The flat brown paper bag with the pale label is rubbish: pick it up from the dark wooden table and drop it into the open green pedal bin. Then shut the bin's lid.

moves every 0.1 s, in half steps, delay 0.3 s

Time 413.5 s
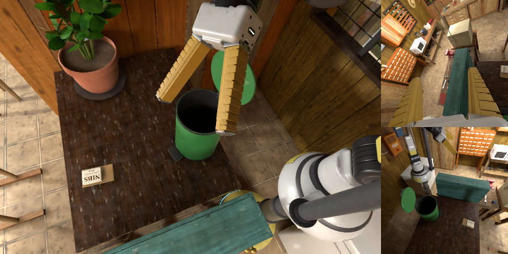C561 R508575294467563430434538565111e634545305

hold
R484508505500502502500
R461522513502506502500
R436536519504508504500
R420544524505512506500
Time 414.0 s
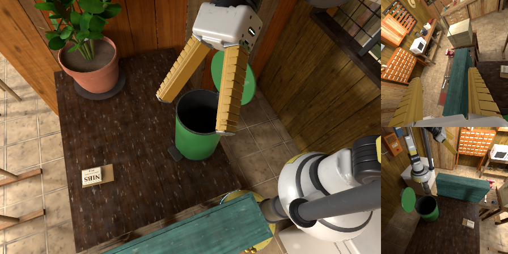C561 R506575294466563430434537565111e633545305

R414550527505514508500
R413552529505514508500
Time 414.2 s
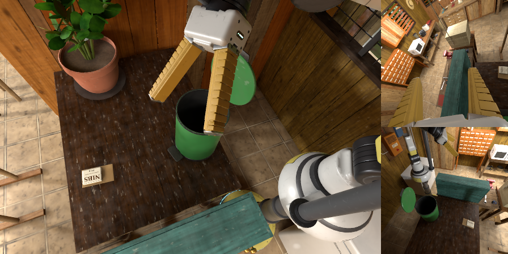C561 R497580297463563432436535568111e629546306

R413556529505514508500
R413558529505514508500
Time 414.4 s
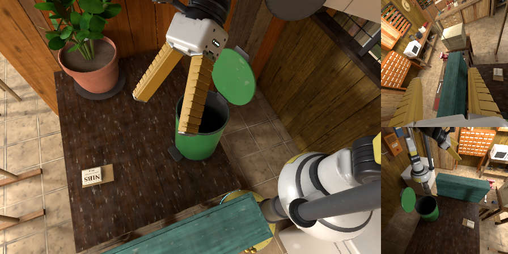C561 R490584299459563434438533571111e623547308

R416558527507516509500
R418558525507516507500
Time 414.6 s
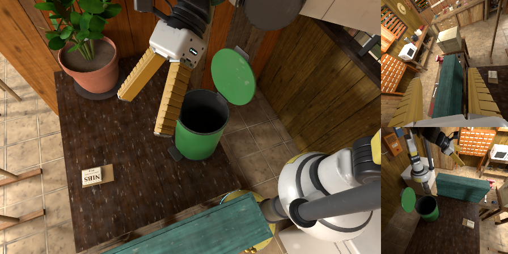C561 R481590302454563437440530574111e617549310

R420560526507516509500
R420562526505514508500
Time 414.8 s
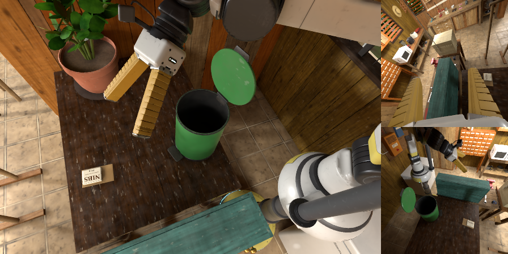C561 R471597305449563441443527578111e611551311

R420564526505514508500
R422566526507516509500
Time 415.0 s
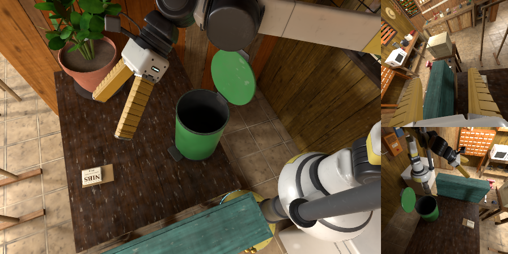C561 R463603307444563445447524581111e605554312

R426566526507516509500
R426566524505516508500
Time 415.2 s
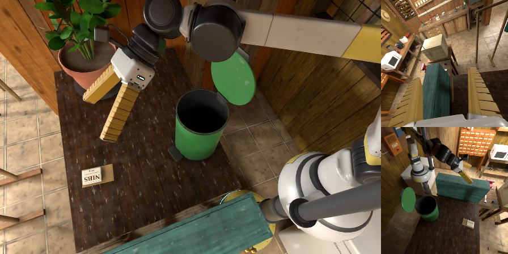C561 R454611310440562449450521584111e599558314

R426568524505516508500
R426572524507516507500
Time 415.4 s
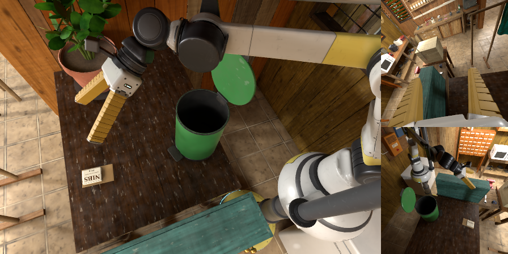C561 R445618313436561454454517587111e593562315

R428574524507514507500
R430574524507514509500
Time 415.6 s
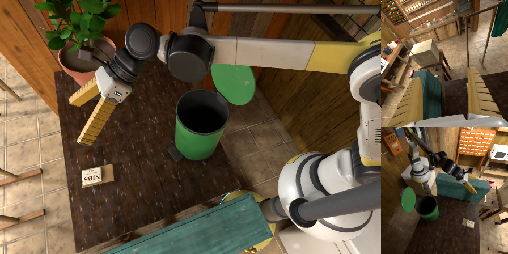C561 R437625316431560458459515590111e588566316

R432574525507516509500
R434576523505516508500
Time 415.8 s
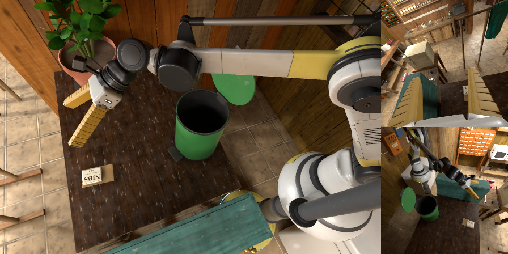C561 R427636319427559465464511593111e581572316

R434578519505516508500
R436578521507516509500
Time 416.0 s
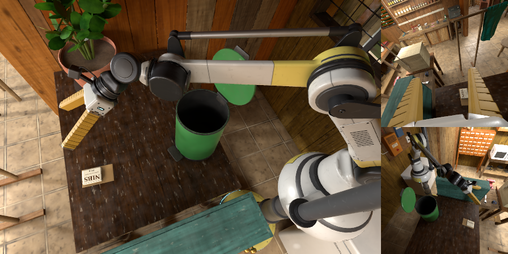C561 R420644321424557470469508595111e575579317

R440578519507514507500
R446572518505512506500
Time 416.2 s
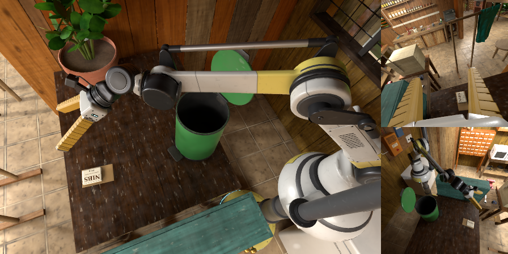C561 R414650323421556474472506596111e570586317

R459558515504512506500
R469546512504510504500
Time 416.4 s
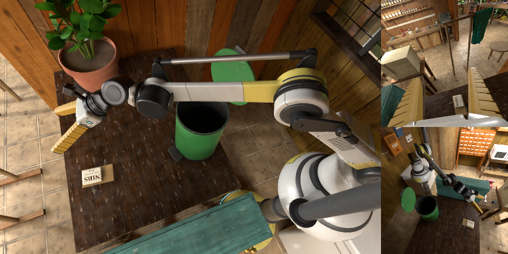C561 R406661325418554480478503597111e565595317

R481528507
hold
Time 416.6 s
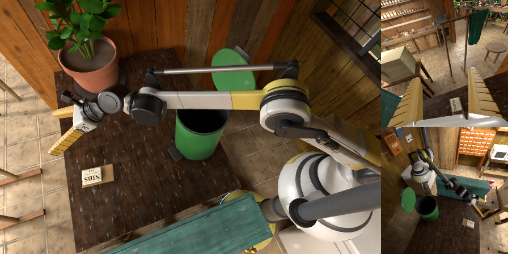C561 R402667327416552484482501598111e561603317

hold
hold
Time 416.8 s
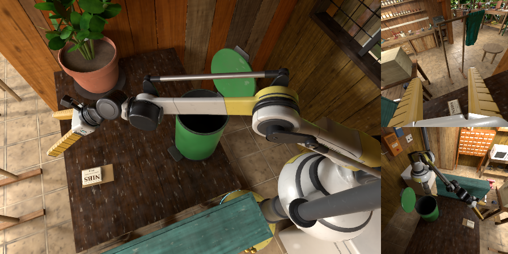C561 R400669327416552485483501599111e560607317

R500500500
R498502500
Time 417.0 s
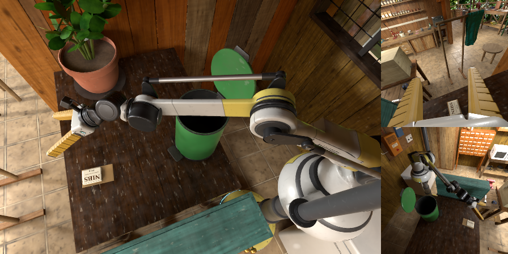C561 R400669328416552485483500599111e560607317

R500508500e500506498
R500514500e500512498
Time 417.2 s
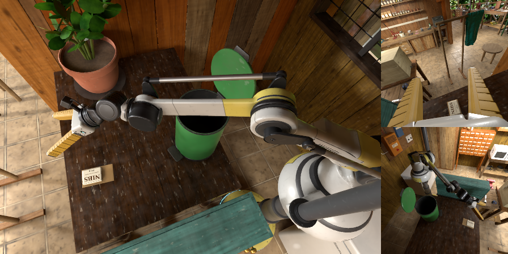C561 R400669328416552485483500599111e560607317

R500520500e500520498
R500526500e502526498
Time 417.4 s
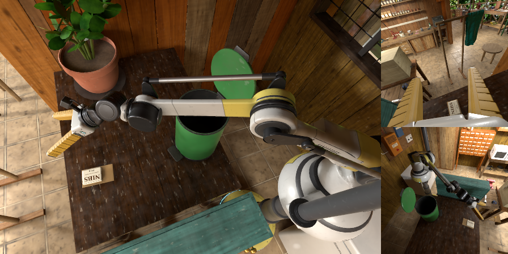C561 R400671328416552485483500599111e560608317

R500532500e502532498
R500536500e500534500
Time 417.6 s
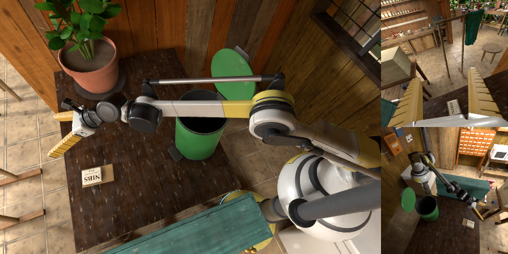C561 R400673328416552485483500599111e560610317

R500542500e498538500
R500542500e500538500
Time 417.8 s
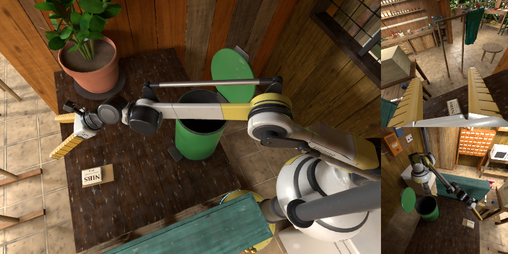C561 R400676328416552485483500599111e560613317

R500538500e500536500
R500534500e502534498
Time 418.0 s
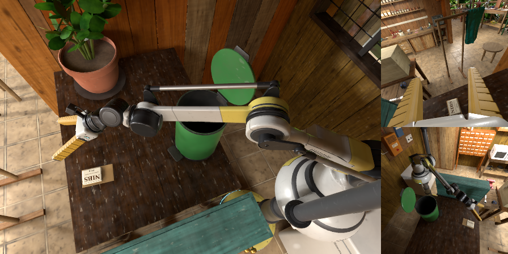C561 R400680328416552485483500599111e559618317

R500532500e500534498
R500532500e500532498
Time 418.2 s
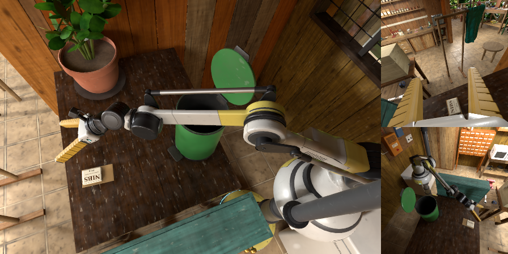C561 R400685328416552485483500599111e559622317

R500532500e500532498
R500530500e502532498
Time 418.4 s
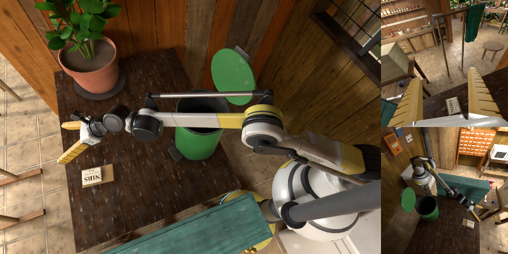C561 R400688328416552485483500599111e559625317

R500534500e500534500
R500534500e500534498
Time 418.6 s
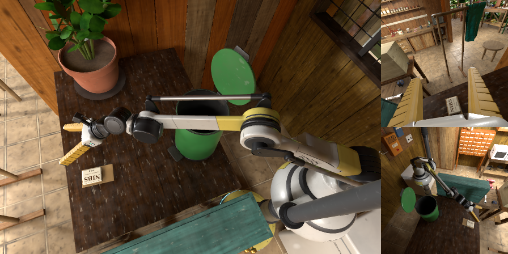C561 R400692328416552485483500599111e559629317

R500534500e502534500
R500534500e502534500
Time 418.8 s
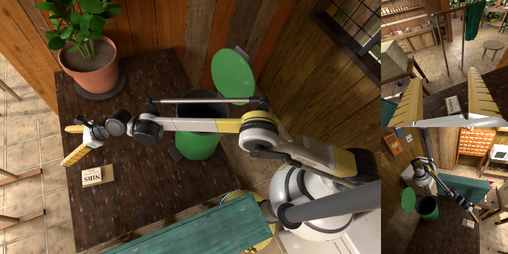C561 R400697328416552485483500599111e559633317

R500532500e502532500
R500530500e502530498
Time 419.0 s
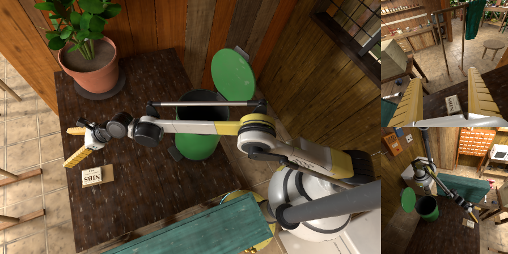C561 R400701328416552485483500599111e559637317

R500530500e502530498
R500532500e502532498
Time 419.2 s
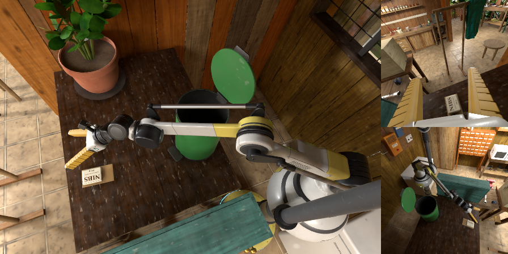C561 R400703328416552485483500599111e559640317

R500530500e502530498
R500530500e502530500
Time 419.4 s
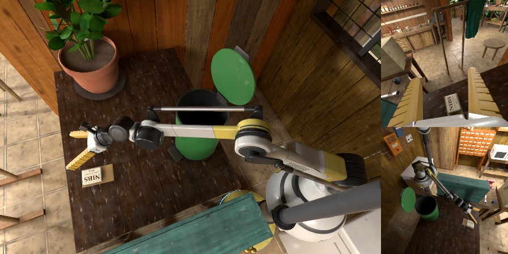C561 R400707328416552485483500599111e559643317

R500530500e500532498
R500534500e502534500
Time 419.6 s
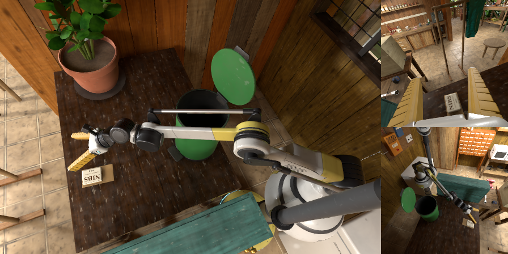C561 R400711328416552485483500599111e559647317

R500536500e500534500
R500534500e500532500
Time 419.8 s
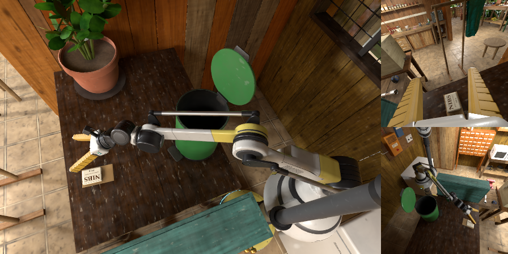C561 R400713328416552485483500599111e559650317

R500528500e500530498
R500530500e502532498
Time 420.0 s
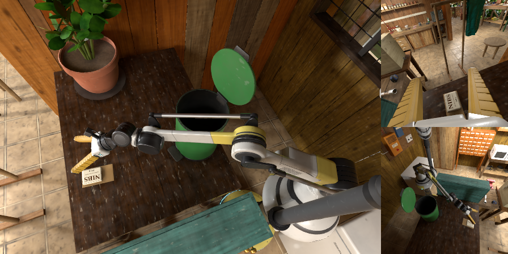C561 R400717327416552485483500599111e559654317

R500532500e502532500
R500532500e502532500
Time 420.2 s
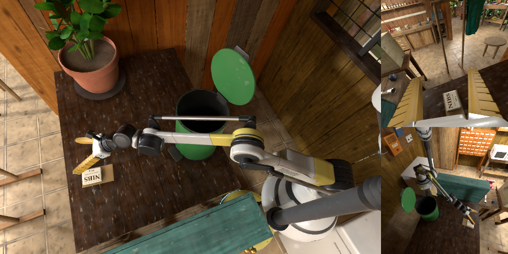C561 R400721328416552485483500599111e559657317

R500534500e502534500
R500534500e502534500
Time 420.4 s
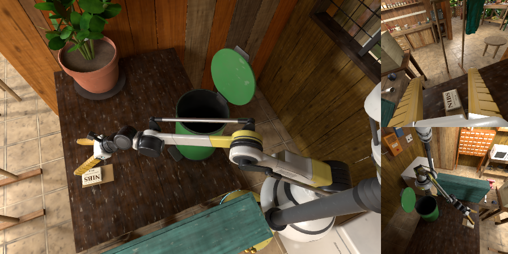C561 R400724327416552485483500599111e559661317

R500532500e500532498
R500532500e502532500
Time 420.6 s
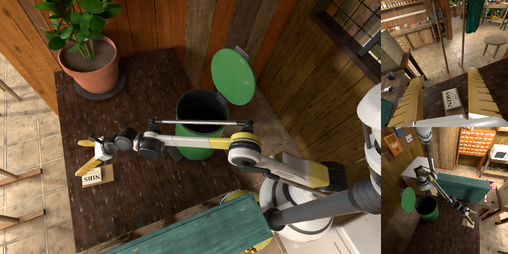C561 R400728327416552485483500599111e559665317

R500532500e502532500
R500532500e500532498
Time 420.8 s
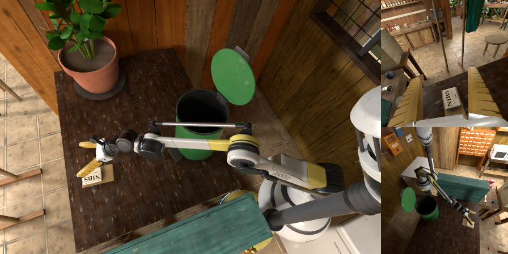C561 R400731328416552485483500599111e559668317

R500532500e502532498
R500534500e500534498
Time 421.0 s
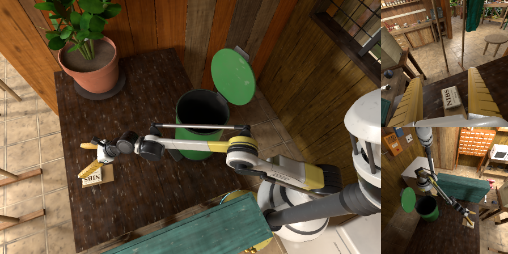C561 R400735327416552485483500599111e559672317

R500534500e500534500
R500532502e502532500
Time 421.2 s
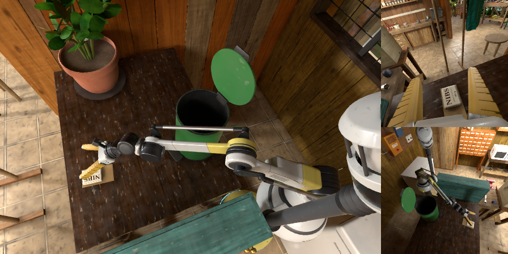C561 R400738327416552485483500599111e559675317

R500530500e502530500
R500532500e502532498
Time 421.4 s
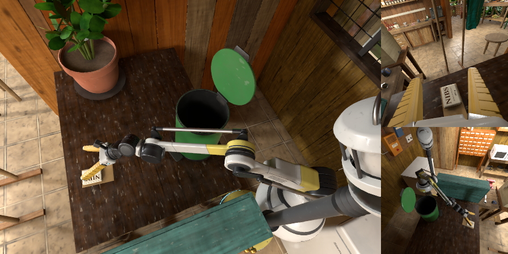C561 R400742327416552485483500599111e559679317

R500528500e502528498
R500528500e500530498
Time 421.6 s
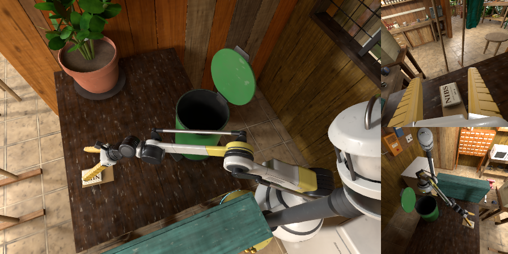C561 R400746328416552485483500599111e559683317

R500534500e500534498
R500532500e500530498
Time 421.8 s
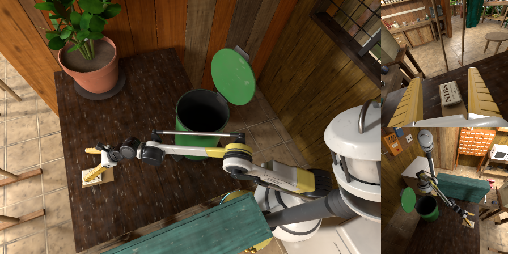C561 R400749328416552485483500599111e559686317

R500528500e502528498
R502528500e502530498
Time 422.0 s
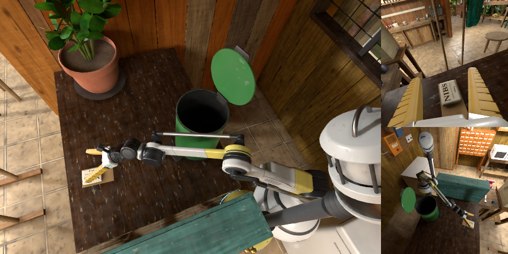C561 R400752328416552485483500599111e559689317

R500536500e502536498
R500536500e500536500
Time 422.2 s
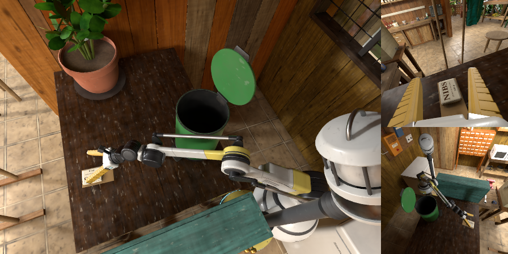C561 R400756328416552485483500599111e559692317

R500532500e502534498
R500530500e502534498
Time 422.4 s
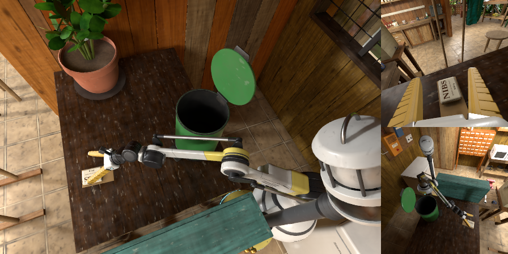C561 R400759328416552485483500599111e559696317

R500526500e502530498
R500518500e502520498
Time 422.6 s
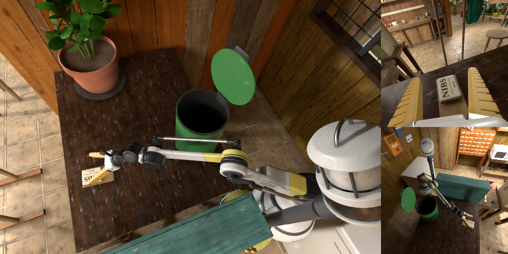C561 R400764328416552485483500599111e560700317

R500510500e500512498
Re500506498
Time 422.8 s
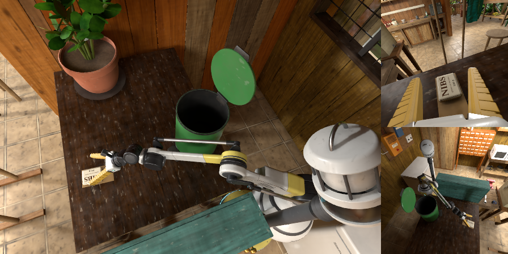C561 R400767328416552485483500599111e560703317

R500504500
hold
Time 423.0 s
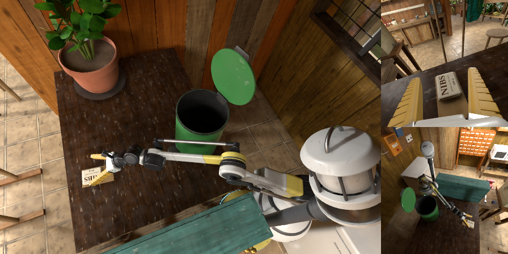C561 R400767328416552485483500599111e560705317

hold
R492524497500502502500
